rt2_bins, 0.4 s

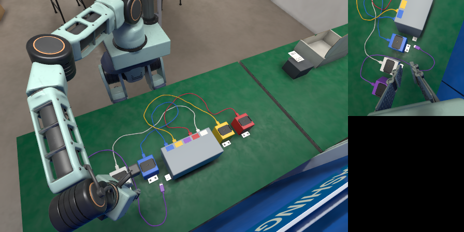R 593 -214 142, -14 22 -97, 83 55 0, 27. Base. Camera 720 -159 764, -43 26 -86, 45 89 5

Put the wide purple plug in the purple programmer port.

0 144 151 117 125 126 186 205 128 128 128
